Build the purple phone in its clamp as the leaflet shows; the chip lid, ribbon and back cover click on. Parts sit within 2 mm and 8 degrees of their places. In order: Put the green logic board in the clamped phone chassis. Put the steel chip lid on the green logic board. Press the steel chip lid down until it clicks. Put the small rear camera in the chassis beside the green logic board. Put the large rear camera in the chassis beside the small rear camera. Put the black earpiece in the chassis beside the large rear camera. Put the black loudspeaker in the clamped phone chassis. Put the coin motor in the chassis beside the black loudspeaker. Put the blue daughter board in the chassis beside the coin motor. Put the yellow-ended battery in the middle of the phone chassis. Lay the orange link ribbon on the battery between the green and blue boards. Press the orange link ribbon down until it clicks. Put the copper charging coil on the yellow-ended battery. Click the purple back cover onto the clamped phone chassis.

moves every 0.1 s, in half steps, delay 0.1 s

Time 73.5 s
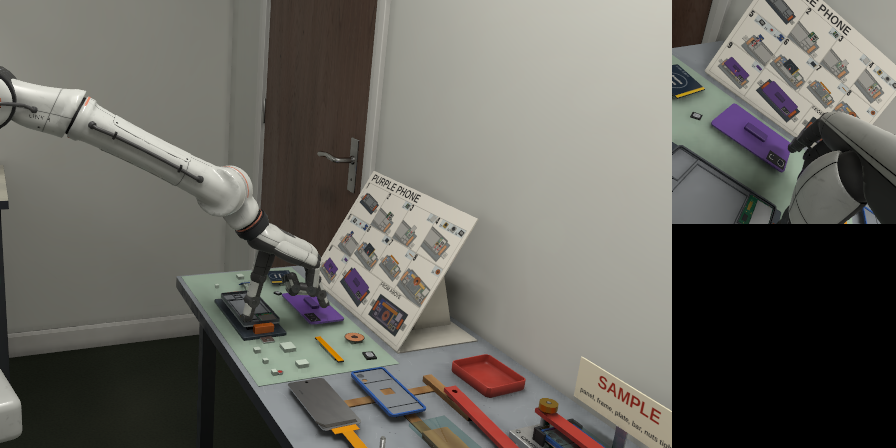C516 R485637582505600502590494542100t521484675i521649676m509562605r486557594l470556584e361538538

R496498502
hold
R498496501
R498488501
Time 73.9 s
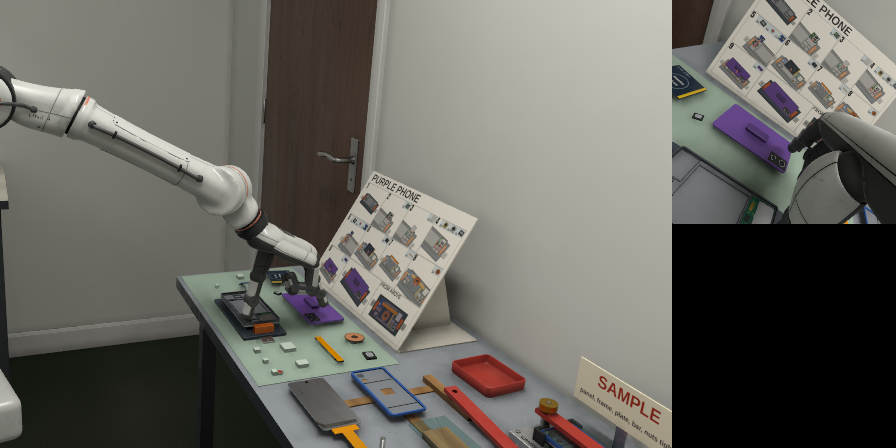C516 R485637583505600502590495542100t521484675i521649676m509562605r486557594l470556584e361538538

R492480492
R479476481
R467478471
R464482468
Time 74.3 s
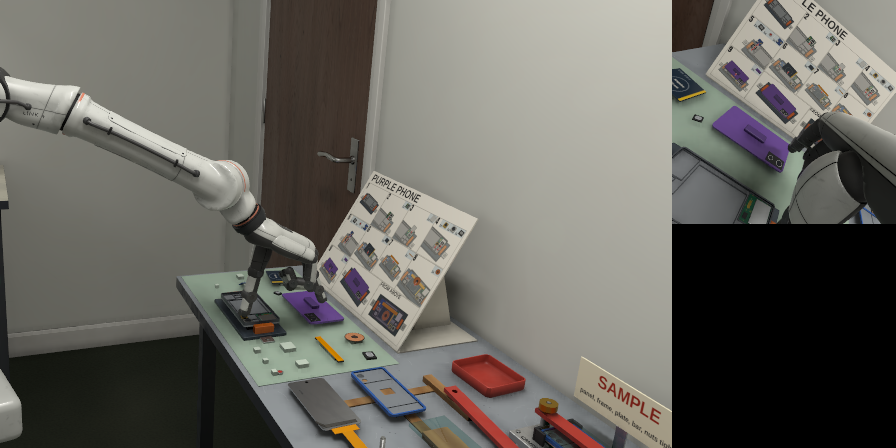C516 R483634581505600502590494542100t521484675i521649676m509562605r486557594l470556584e358537537

R472490475
R485496487
hold
hold
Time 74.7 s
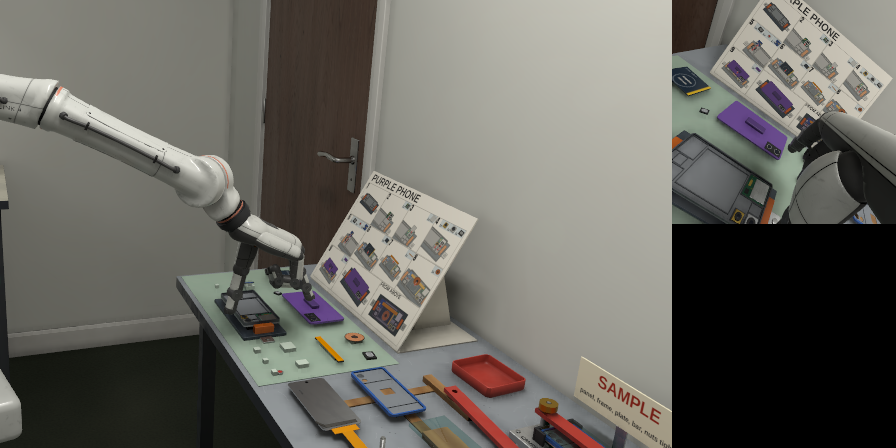C516 R477631576506600503590494542100t521484675i521649676m509562605r486557594l470556584e351535535

hold
hold
R499496503t500505501i500495501
R499494507t500510502i500490502
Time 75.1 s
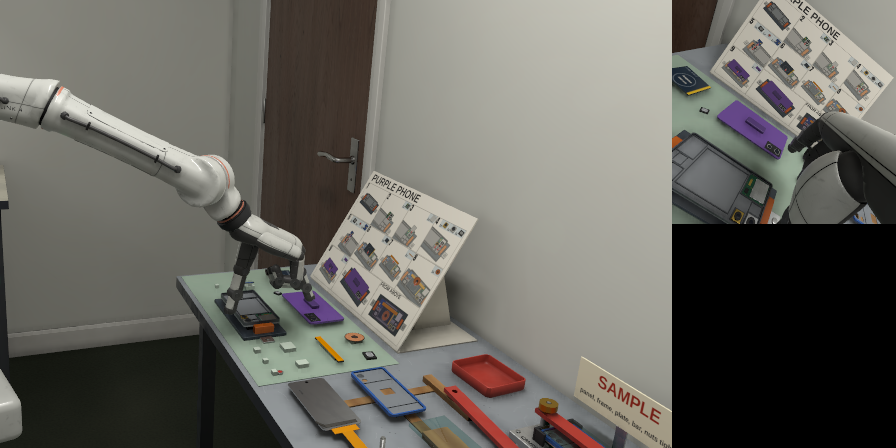C516 R477631576505600502591494542099t522484675i521648676m509562605r486557594l470556584e351535535

R501494513t500512501i500489501
R500494515500498500500t500513500i500487500
R499494518t500510500i500488500
R501494522501498502500t499511500i500488500
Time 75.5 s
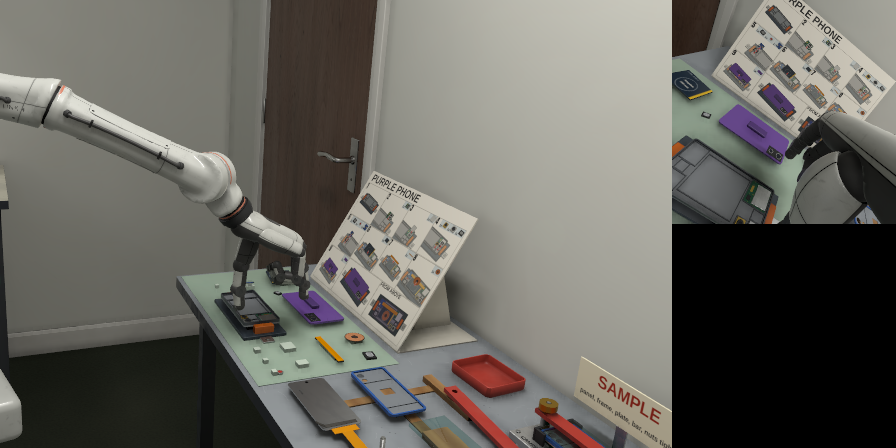C516 R478630579505600502590495543074t522501677i521631678m509562605r486557594l470556584e352535535

R502496523501498502500t500512500i500487500
R502496525501498502500t500510500i500488500
R501496528503496501500t500510500i500488493
R500496530t500509497i500488485
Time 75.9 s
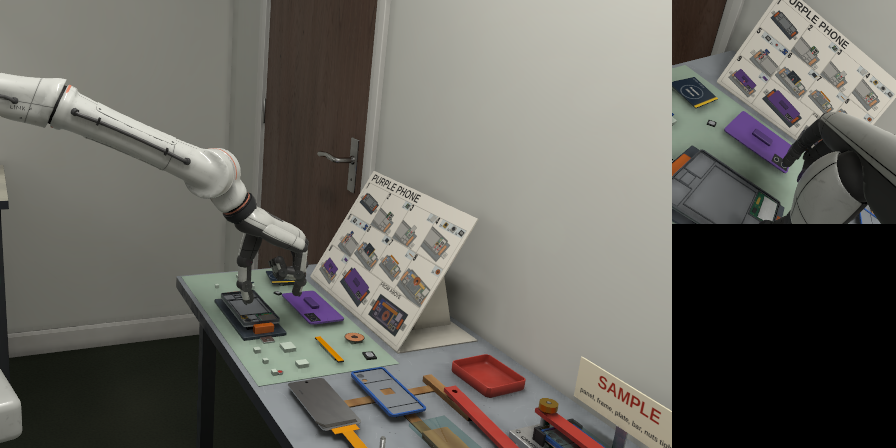C516 R478630583504600503590496544055t522513677i521617678m509562605r486557594l470556584e354536536

R501496532501496502500t500509492i502488480
R501498537501496502500t500510485i502490487
R502498539503496501500t500507486i502490494
R502498540503496501500t500504490i501491499
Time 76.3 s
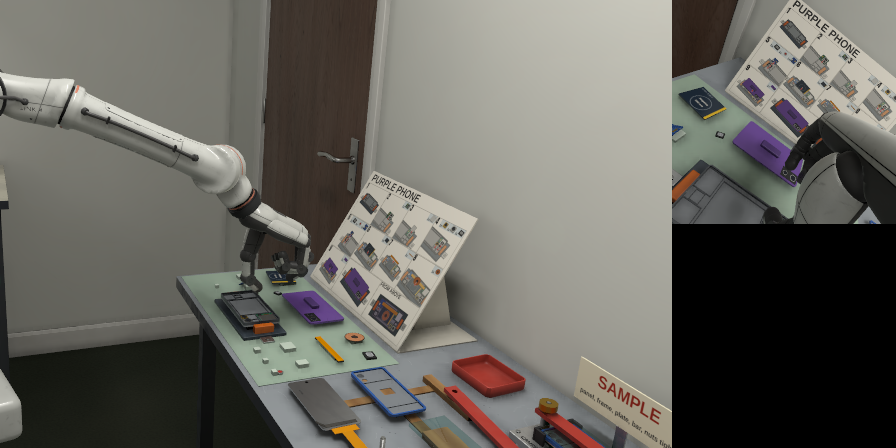C516 R478629591502600503588497547033t522526668i523600657m509562605r486557594l470556584e356537538

R504498540501496502500t502507492i502490500
R502500540501496502500t502511495i500495500
R501500537503496501500t502510497i500496500
R502500534t501507499i500498500
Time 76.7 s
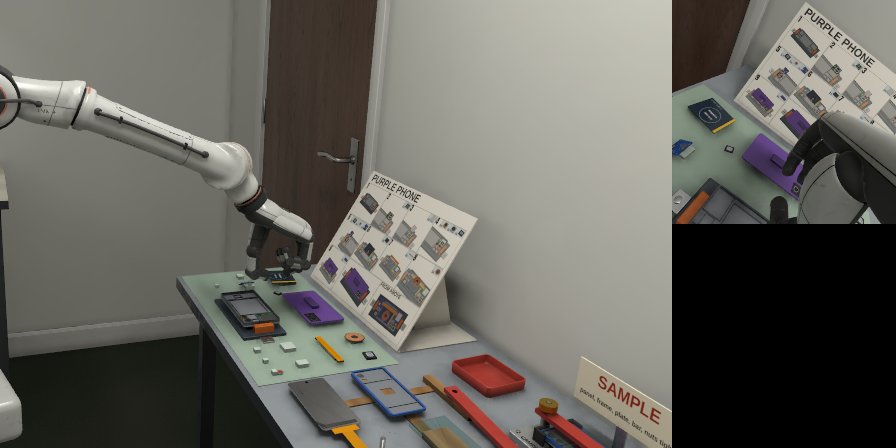C516 R479630601500600504587498550016t524538655i525588657m509562605r486557594l470556584e360538541

R504500533503498501500t500507500
R501502532501496502500t500500499i501496498r500500499
R500500530t501509495i502488494m500500497r500501496l500500498
R501500528503498501500t501502500i499500500m499500501r499500500l500499500
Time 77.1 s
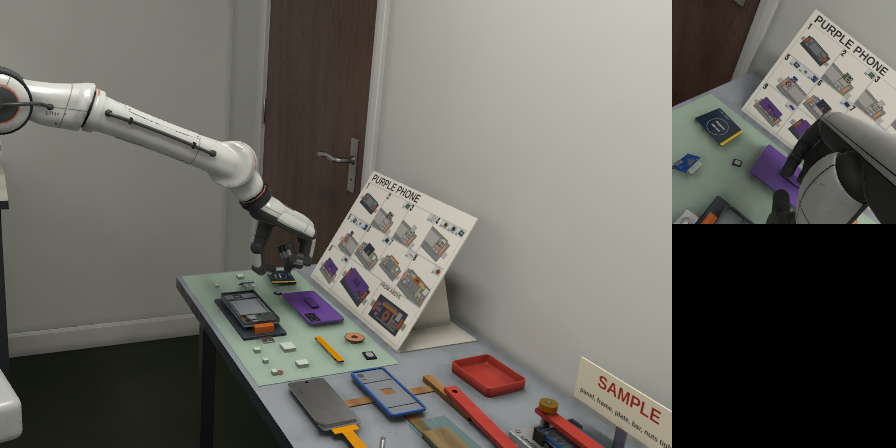C516 R480630609499600504586498552008t524543654i526585656m509561605r486557594l470556584e363540544

R501500528503498501500t501505499i500498500m499500500r499500500
R500500526503496501500t500499502i499506503m500501502r500500502
R500502524
R503500521500498500500m500500501
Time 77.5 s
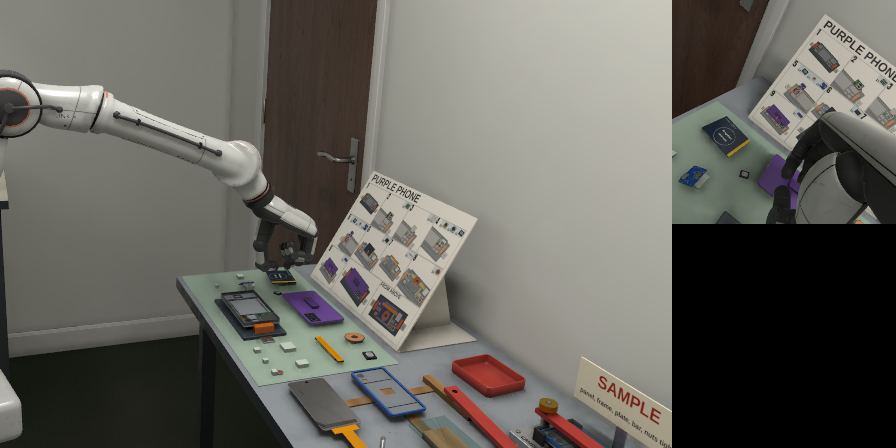C516 R480631615498600506584499553004t525548653i526584656m509562605r486557593l470555584e366541546

R502502519500498500500
R501504517
R498502516503498501500
R499500513
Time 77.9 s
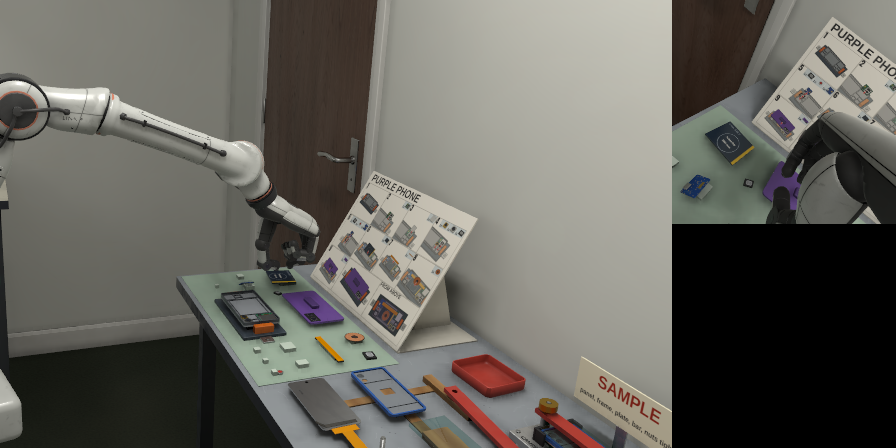C516 R481632619497600505584499554005t525547654i525586656m509562606r486557594l470555584e368542548

R501502513
R500504511
R500504509
R499502507500498500500
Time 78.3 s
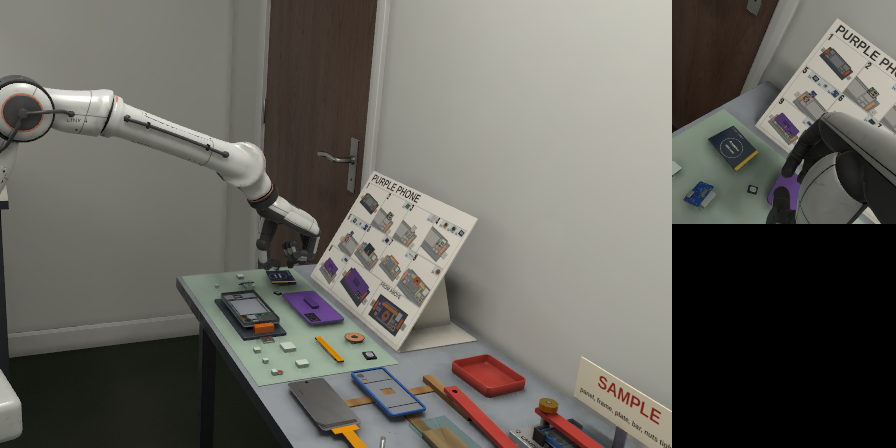C516 R481633622497600506584499555005t525547654i525586656m509562606r486557594l470555584e370543550

R500502504
R499504503
R498510501
R497520499
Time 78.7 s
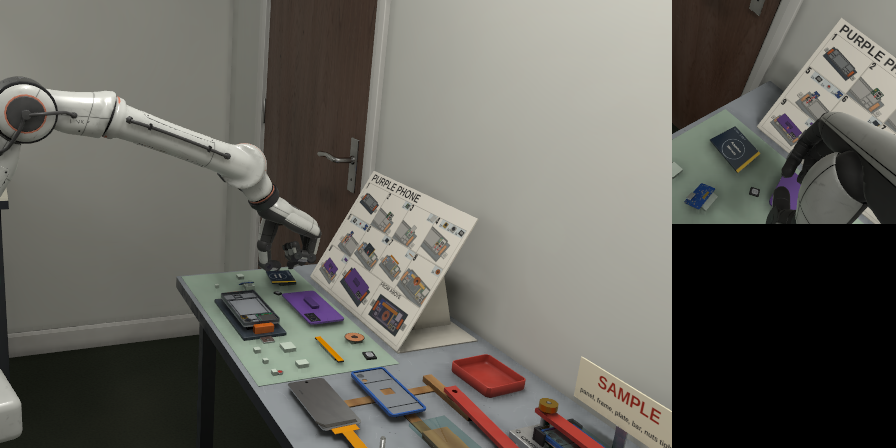C516 R481634623497600506583500556005t525547654i525586656m509562606r486557594l470555584e370544550

R499524498
R499524498
R500522500
R497524499
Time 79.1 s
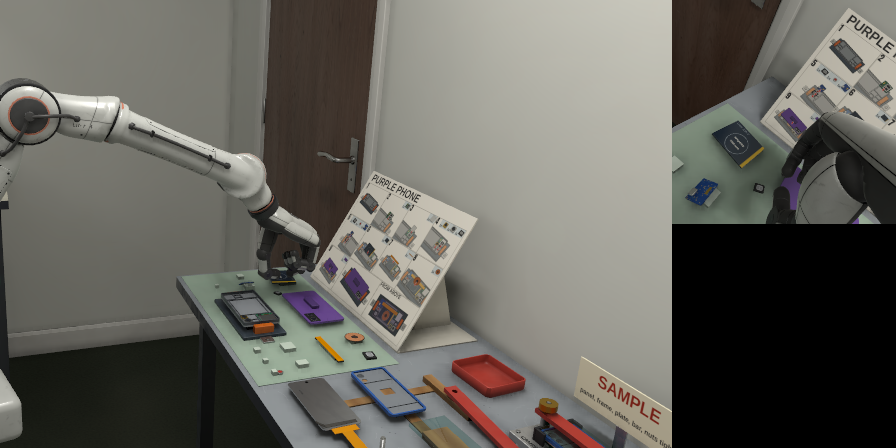C516 R481639623497600506583500556005t525547654i525586656m509562606r486557594l470555584e371545551

R497524499
R499520498
R499512498
hold
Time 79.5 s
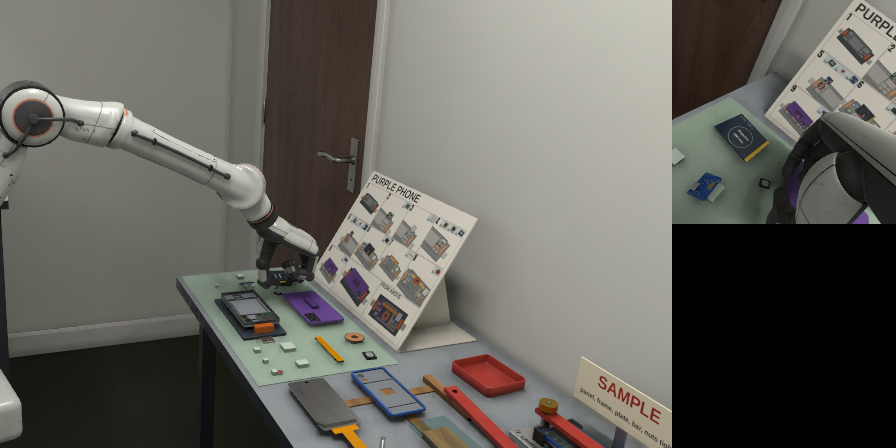C516 R481644623497600506583500556005t525547654i525586656m509562606r486557594l470555584e373545552

hold
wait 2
R490508513
R483520525
R485526520
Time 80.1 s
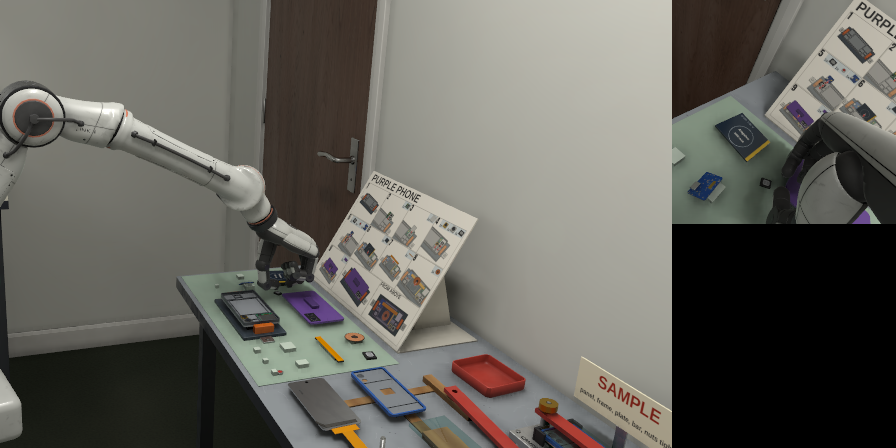C516 R481645624497600506583499556005t525547654i525586656m509562606r486557594l470555584e373546552

R492522508
R497510503
R498502501
hold
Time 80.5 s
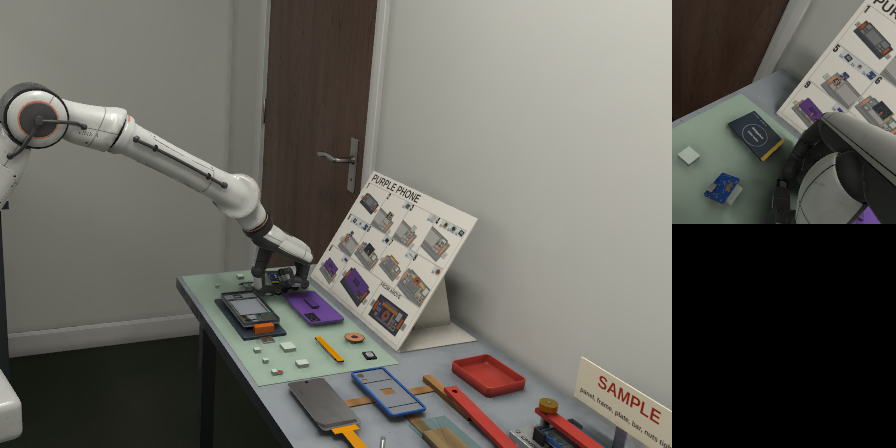C516 R479650627497600506583500556005t525547654i525586656m509562606r486557594l470555584e374546554

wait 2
Rt499506501i500496501
hold
Rt500505500i501495500
Rt500504500i500494500
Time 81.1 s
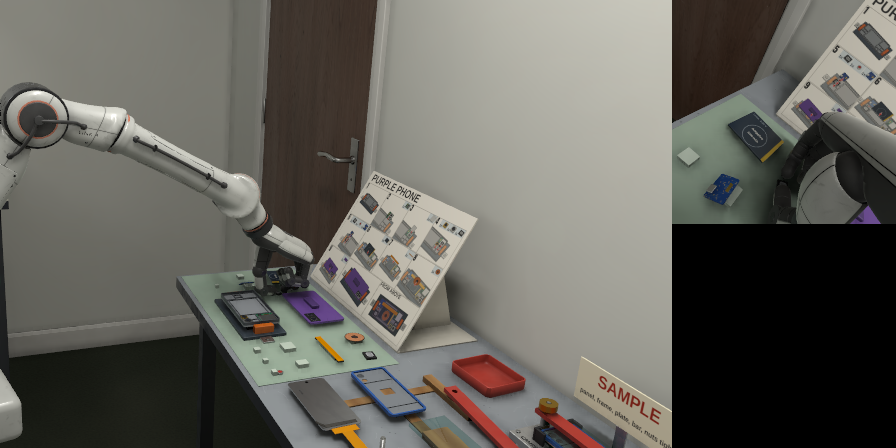C516 R479650627497600506583499556000t524552655i525584657m509562605r486557594l470555584e373546554

Ri500495500
Rt500498500i500499500
Rt501501498i501498498m500500498r500500498l500501499
Rt501502497i501497497m500499495r500500496l501501496
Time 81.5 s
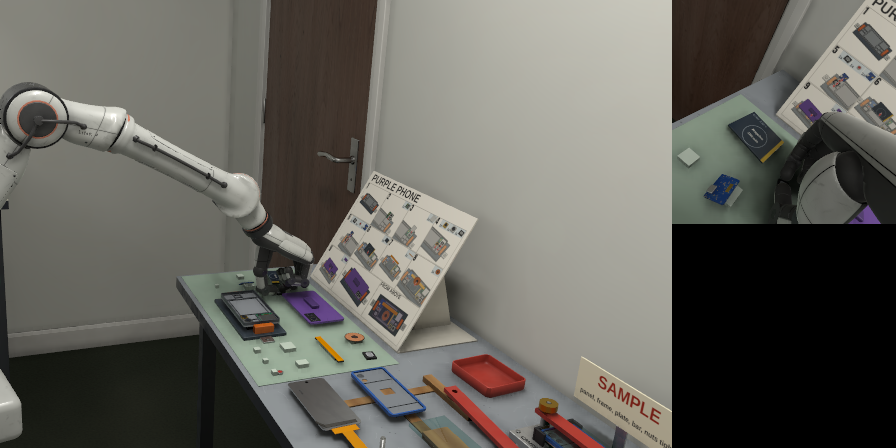C516 R479650627497600506583499556000t524553655i526581657m509561605r486557594l470555584e373546554

R499496498t500504498i500496498r500500496
R498490501t500504499m500500495r500500496l501501496
R498484501m500500495r500500496l501501497
R500480500r500501496l500501497
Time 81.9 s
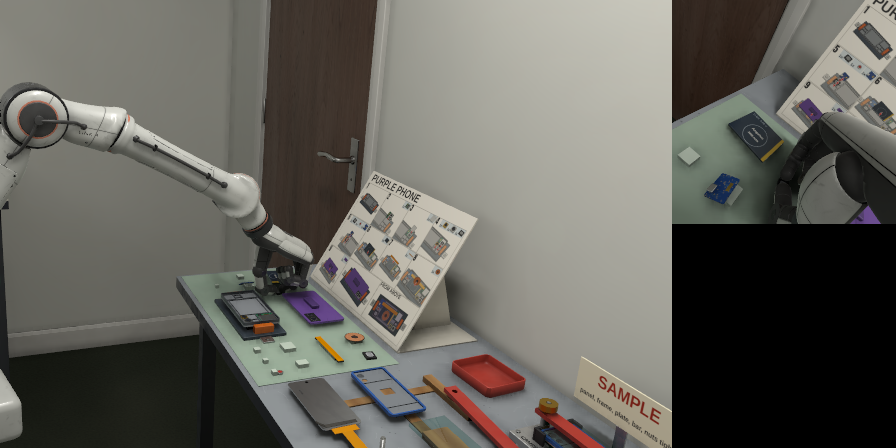C516 R478649627497600506583500556000t524553654i526580656m509561600r486557589l470556580e373546554

R500478500m500500496r500501496l500501497
R499480498
R499484498m500501497r499501497l500501497
R499492498
